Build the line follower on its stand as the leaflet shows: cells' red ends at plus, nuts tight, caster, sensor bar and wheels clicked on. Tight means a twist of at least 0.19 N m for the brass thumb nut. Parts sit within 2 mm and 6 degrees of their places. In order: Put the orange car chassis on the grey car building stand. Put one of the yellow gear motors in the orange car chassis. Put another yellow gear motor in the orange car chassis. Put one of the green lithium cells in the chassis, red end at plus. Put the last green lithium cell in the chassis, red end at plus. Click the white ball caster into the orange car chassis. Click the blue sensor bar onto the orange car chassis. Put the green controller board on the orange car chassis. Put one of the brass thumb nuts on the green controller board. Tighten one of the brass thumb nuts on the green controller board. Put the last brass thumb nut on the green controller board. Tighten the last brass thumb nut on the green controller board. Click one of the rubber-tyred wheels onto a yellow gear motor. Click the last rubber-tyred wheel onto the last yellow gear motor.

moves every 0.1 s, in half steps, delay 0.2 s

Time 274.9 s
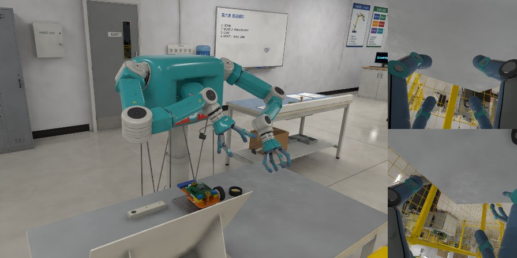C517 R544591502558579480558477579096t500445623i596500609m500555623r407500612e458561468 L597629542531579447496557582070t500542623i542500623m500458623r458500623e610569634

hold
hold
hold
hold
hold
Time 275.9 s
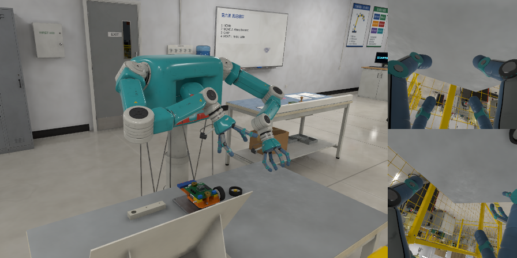C517 R544592503559579480557477579096t500445623i596500609m500555623r407500612e458561468 L597629543532579447496557582070t500542623i542500623m500458623r458500623e609569636

R503538526513516505500 L498496498
R509560535520524508500
R510578551525532513500 L500498498
R509590563528538517500
R512594569527540521500
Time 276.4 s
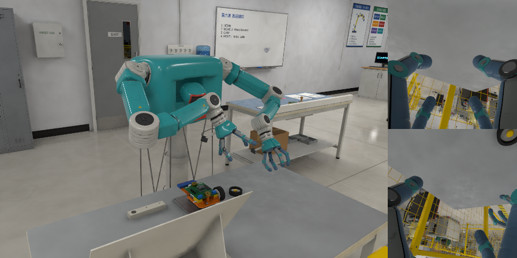C517 R546602509552584483568472567096t500445623i596500609m500555623r407500612e465572475 L597629543532579448495557582070t500542623i542500623m500458623r458500623e609569635

R514598567524542528500
R515592562521542530500
R514582556516538529500
R509562545511530522500 L499496504
R506540531507520515500 L499496504
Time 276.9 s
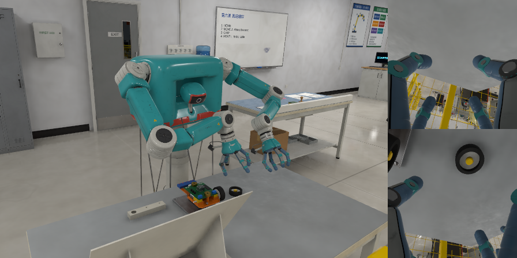C517 R549629526524596488594480529096t500445623i596500609m500555623r407500612e477586495 L597629542532579447496557582070t500542623i542500623m500458623r458500623e609569634

R504520518504510509500
R501506506
hold
R498496500
Rr498500498
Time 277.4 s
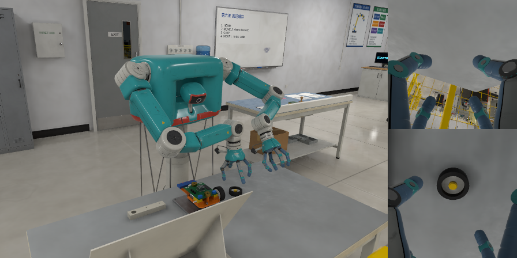C517 R550637532512599490598489516096t500445623i596500609m500555623r407500612e481588501 L597629543532579447496557582070t500542623i542500623m500458623r458500623e609569635

Rt500499500i499500501m500501500r499500499
Rt500494501i493500506m500506501r505500504
Rt500487501i484500511m500512501r512500508
Rt500487500i479500513m500515500r516500509
Rt500488499i482500510m500512499r514500507
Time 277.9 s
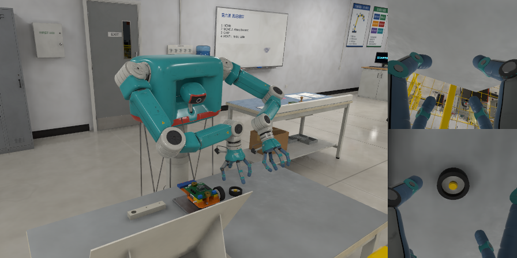C517 R550637532513599490598489516108t500439624i590500614m500561624r413500616e481588501 L597629543532579447496557582070t500542623i542500623m500458623r458500623e609569635

Rr508500503
Rr502500499
Rr498500498
Rt500501500i498500500m500499500r498500498
R498500502t500505500i495500500m500495500r502500498
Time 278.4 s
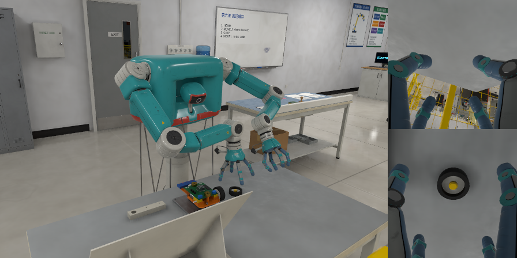C517 R550637532513599490598489516126t500427623i573500623m500573623r430500625e481588501 L597629543532579447496557582070t500542623i542500623m500458623r458500623e609569635

R498508502t500506500i494500500m500494500r505500499
R498520502t500511500i489500500m500489500r510500500
R498532502t500510500i489500500m500489500r511500500
R499540504t500509500i489500500m500489500r511500500
R499542504500500498500t500506499i490500499m500489499r510500499
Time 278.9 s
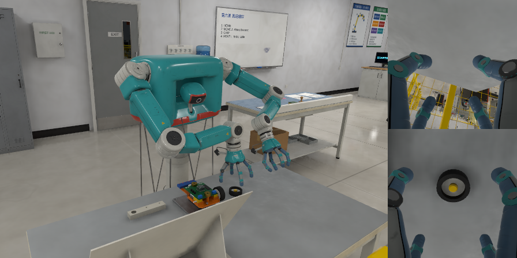C517 R550641532512599490598489516113t500437624i563500624m500563624r436500624e480590502 L597629543532579447496557582070t500542623i542500623m500458623r458500623e609569635

R498538502t500505500i489500500m500489500r510500500
R498534500t500505500i489500500m500490500r511500500
R500528502t500507500i495500500m500495500r505500500
R500518502t500508500i496500500m500496500r505500500
R498508500t500499500r502500500
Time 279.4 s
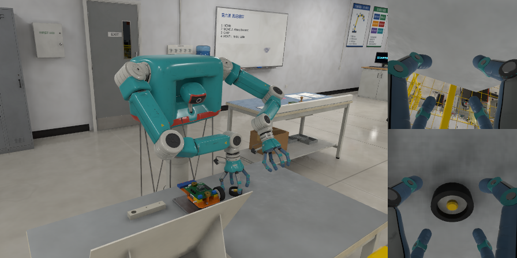C517 R550652532513599490598489516088t500447623i548500623m500548623r452500623e479592505 L597629543532579447496557582070t500542623i542500623m500458623r458500623e609569635

R498500500t500501500i490500499m500490499r510500499
Rt500501500i499500500m500499500r501500500
Rt500509500i495500500m500496500r505500500
Rt500512500i490500500m500490500r510500500
Rt500512500i488500500m500488500r512500500
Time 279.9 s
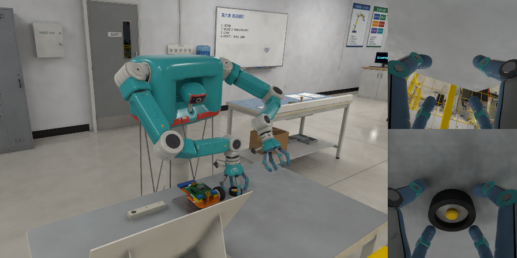C517 R550654533513599490598489516077t500451623i542500623m500542623r458500623e478593506 L597629543532579447496557582070t500542623i542500623m500458623r458500623e609569635

R500498502t500512500i488500500m500488500r512500500
Rt500511500i495500500m500495500r505500500
Rt500504499i493500498m500493498r507500498
Rt500509496i484500494m500484494r517500494
Rt500514494i475500490m500475490r525500490
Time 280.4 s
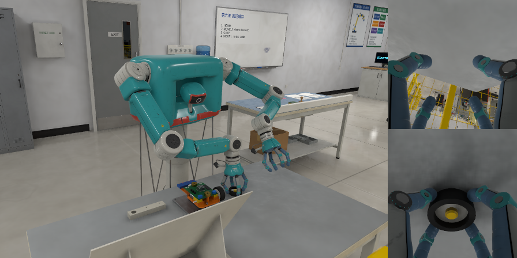C517 R550654533513599490598489516054t500466624i533500623m500533623r466500624e479593506 L597629543532579447496557582070t500542623i542500623m500458623r458500623e609569635

Ri476500491m500477491
R498496500
hold
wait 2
R498488500
R498476500
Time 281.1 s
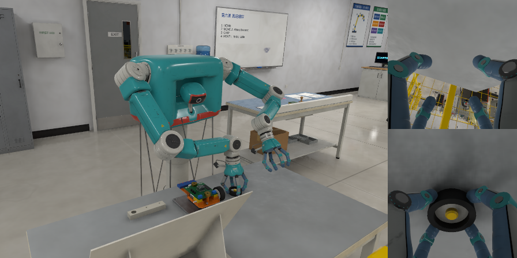C517 R550654533513599490598489516052t500467623i532500623m500532623r467500623e478593506 L597629543532579447496557582070t500542623i542500623m500458623r458500623e609569635

R498458498502504498500
R493440493505508495500
R481420486510514490500
R471406477515522485500e455496452
R463398467523532481500
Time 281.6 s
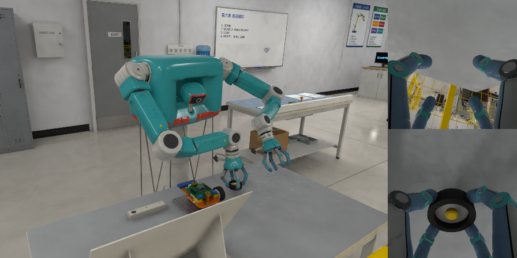C517 R548642531517598493598484510052t500467623i532500623m500532623r467500623e475592501 L597629543532579447496557582070t500542623i542500623m500458623r458500623e609569635

R457392462529536480500
R453388459532538479500
R453390459534540479500
R450398457537540480500
R448412454541540481500
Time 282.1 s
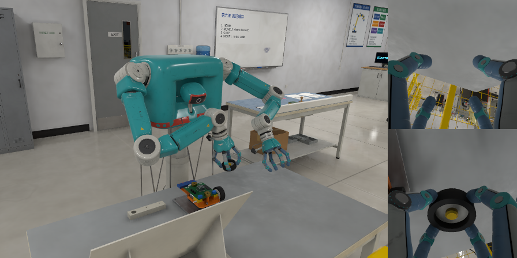C517 R536611520538592512588467467052t500467623i532500623m500532623r467500623e457593490 L597629543532579447496557582070t500542623i542500623m500458623r458500623e609569635

R445436450547542482500
R440460445556544482500
R435482442562546483500
R433498440566544484500e391532567
R437514443565538489500e409528574
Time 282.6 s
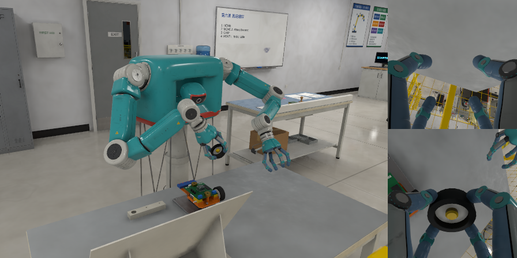C517 R522599507559575531564480426052t500467623i532500623m500532623r467500623e431599494 L597629543532579447496557582070t500542623i542500623m500458623r458500623e609569635

R442530447562532491500e431522571
R450554453556526493500
R455572458552522493500
R460584463548516496500
R462590465544514497500
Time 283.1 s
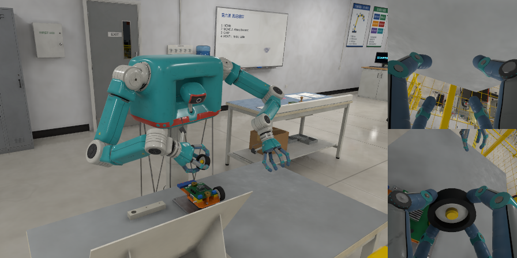C517 R507610494575547546540523411052t500467623i532500623m500532623r467500623e413605513 L597629543532579447496557582070t500542623i542500623m500458623r458500623e609569635

R462592465545512499500
R462590465545510499500
R467586468543508499500
R474578475539506500500
R487558486529504500500
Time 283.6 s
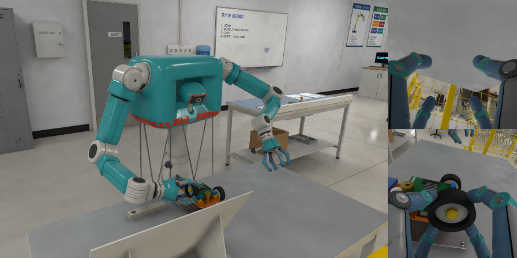C517 R497634484581524553532558425052t500467623i532500623m500532623r467500623e415606516 L597629543532579447496557582070t500542623i542500623m500458623r458500623e609569635

R500538498518502500500i476501491r523501492
R507518505510500500500
R507504507504500501500
R505498505i476501491r523501492
Ri476501491r523501492
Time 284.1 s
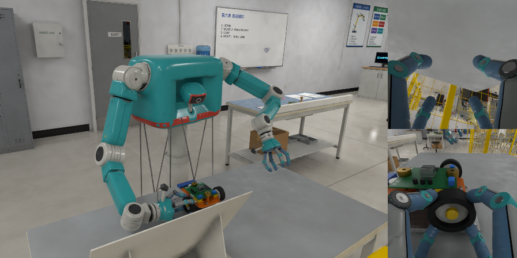C517 R497643483583514555531570435052t500467623i532500623m500532623r467500623e421607513 L597629543532579447496557582070t500542623i542500623m500458623r458500623e609569635

Ri476501491r523501492
Ri476501491r523501492
R500496502i476501491r523501492
R501496506i476501491r523501492
R504498509502502500500i476501491r523501492
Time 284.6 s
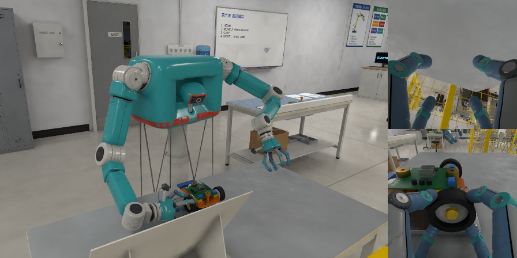C517 R497643484583515555531569435052t500467623i532500623m500532623r467500623e421607513 L597629543532579447496557582070t500542623i542500623m500458623r458500623e609569635

R504498511502504498500i476501491r523502492
R504496511i476502491r523502492
R504496509500502498500i476502491r523502492
R504498507502502500500i476502491r523502492
R503498505i476502491r523502492
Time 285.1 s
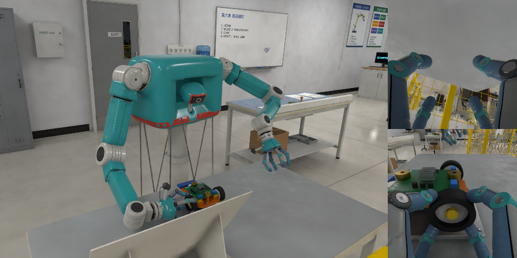C517 R499644486584513553530570435052t500467623i532500623m500532623r467500623e421608516 L597629543532579447496557582070t500542623i542500623m500458623r458500623e609569635

R503498505i476502491r523502492
R506496507i476502491r523502492
R507496507i476502491r523502492
R509496506i476502491r523502492
R507496505i476502491r523502492
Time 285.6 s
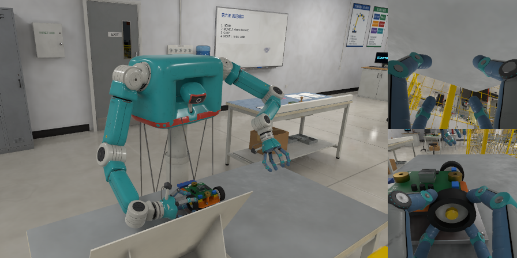C517 R500644487584513553530570435052t500467623i532500623m500532623r467500623e422608517 L597629543532579447496557582070t500542623i542500623m500458623r458500623e609569635

Ri476502491r523502492
R500496502i476502491r523502492
Ri476502491r523502492
Ri476502491r523502492
Ri476502491r523502492
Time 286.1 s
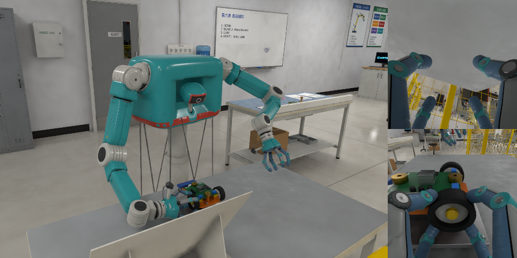C517 R501644488584513553530570435052t500467623i532500623m500532623r467500623e422609517 L597629543532579447496557582070t500542623i542500623m500458623r458500623e609569635

R502496502i476502491r523502492
R503496504i476502491r523502492
Ri476502491r523502492
Ri476502491r523502492
Ri476502491r523502492
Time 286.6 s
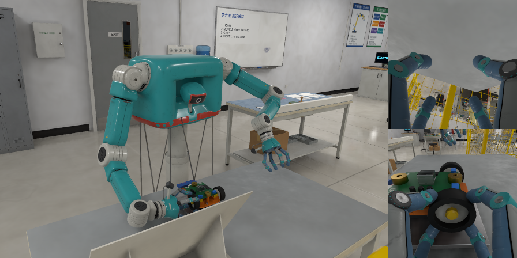C517 R501644488584513553530570435052t500467623i532500623m500532623r467500623e422609517 L597629543532579447496557582070t500542623i542500623m500458623r458500623e609569635

Ri476502491r523502492
Ri476502491m501477492r523502492
R502496502i476502491m501477492r523502492
Ri476502491m501477492r523502492
Ri476502491m501477492r523502492
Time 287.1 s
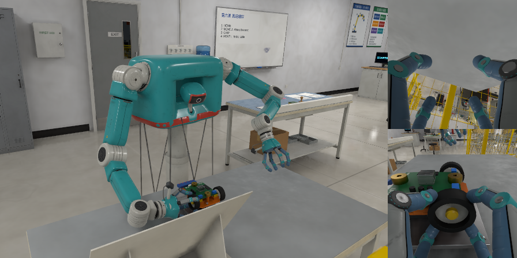C517 R501644488584513553530570435052t500467622i532500623m500532623r467500623e422609517 L597629543532579447496557582070t500542623i542500623m500458623r458500623e609569635

Ri476502491m501477492r523502492
Rt500508498i485502496m501486496r514502496
Rt500501500i497500500m500497500r503500500
Rt500499500i501500500m500501500r499500500
Rt500498500i502500500m500502500r498500500
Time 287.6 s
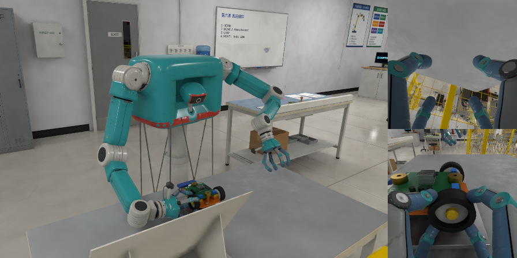C517 R501644488584513553530570435054t500466623i533500623m500533623r466500623e422609517 L597629543532579447496557582070t500542623i542500623m500458623r458500623e609569635

Rt500497500i503500500m500503500r497500500
Rt500494500i507500500m500507500r494500500
Rt500494500i507500500m500508500r493500500
Rt500496500m500506500r495500500
hold
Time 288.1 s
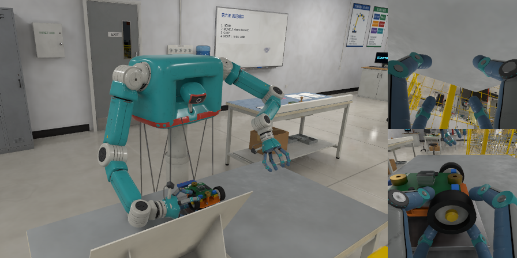C517 R502644488584513553530570435065t500460623i539500623m500539623r461500623e422609517 L597629543532579447496557582070t500542623i542500623m500458623r458500623e609569635

hold
hold
hold
R496496499
R487496495
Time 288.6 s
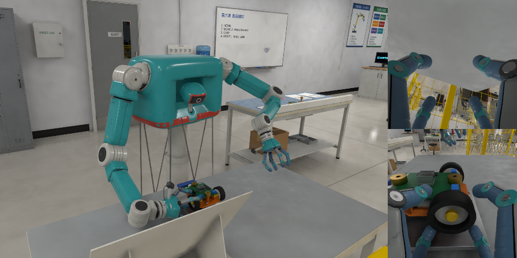C517 R502644488584513553530570435070t500459623i541500623m500542623r459500623e422609517 L597629543532579447496557582070t500542623i542500623m500458623r458500623e609569635

R475492487498500502500
R463484479497500505500
R456468474494500509500
R454448475488500521500
R458432476481500528500
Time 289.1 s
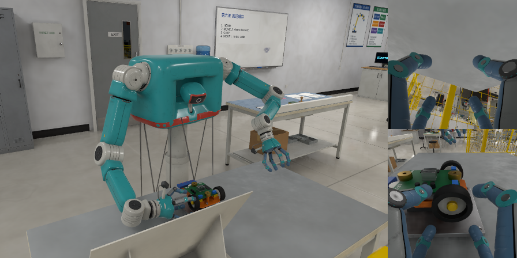C517 R494641484584518552527570433070t500459623i541500623m500542623r459500623e417607516 L597629543532579447496557582070t500542623i542500623m500458623r458500623e609569635

R465424481480500533500
R475428487482500530500
R482446491486500523500
R489468496493500514500
R496484499497500505500
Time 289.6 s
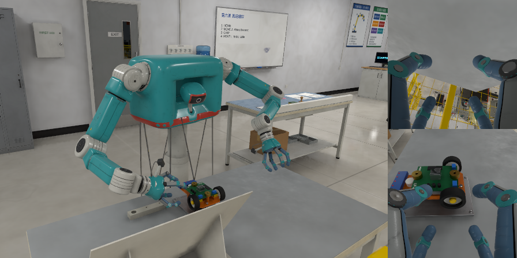C517 R486624479575547547509563422070t500459623i541500623m500542623r459500623e402599511 L597629543532579447496557582070t500542623i542500623m500458623r458500623e609569635

hold
hold
hold
hold
hold
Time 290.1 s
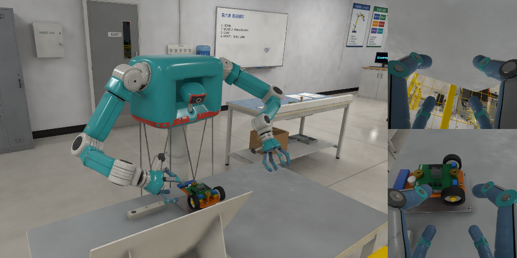C517 R485623479574549546507562422070t500459623i541500623m500542623r459500623e401598511 L597629543532579447496557582070t500542623i542500623m500458623r458500623e609569635

hold
hold
hold
hold
hold
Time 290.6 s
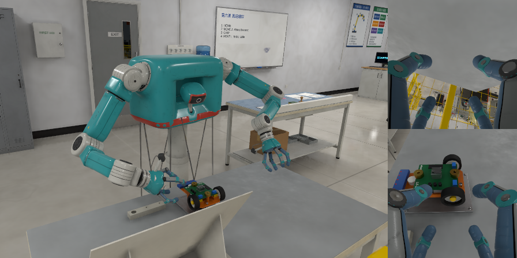C517 R486623479574549546508562422070t500459623i541500623m500542623r459500623e401598511 L597629543532579447496557582070t500542623i542500623m500458623r458500623e609569635

hold
hold
hold
hold
R498496500
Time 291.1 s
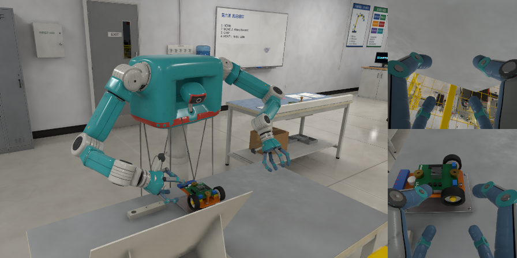C517 R486623479574549546508562422070t500459623i541500623m500542623r459500623e401598511 L597629543532579447496557582070t500542623i542500623m500458623r458500623e609569635

Re505504503
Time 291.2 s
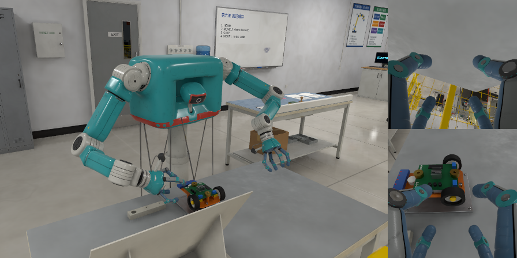C517 R486623479574549546508562422070t500459623i541500623m500542623r459500623e401598511 L597629543532579447496557582070t500542623i542500623m500458623r458500623e609569635

done
